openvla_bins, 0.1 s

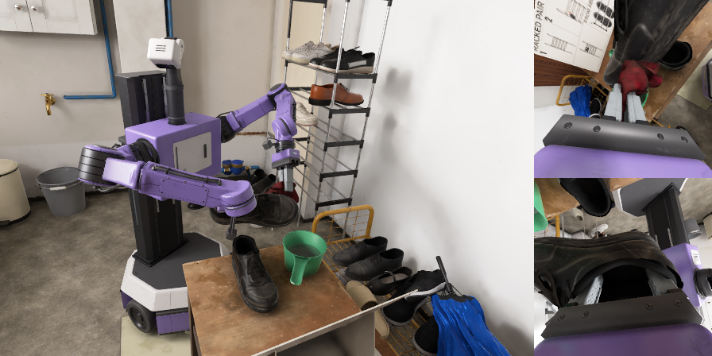R -106 83 981, -17 17 97, -98 4 -18, 76. L 65 34 1063, 3 98 -19, -58 17 79, 11. Base. Camera 1277, 6 -90 -43

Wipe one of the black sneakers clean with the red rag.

128 128 128 128 128 128 255 108 124 127 128 128 128 17 128 128 128
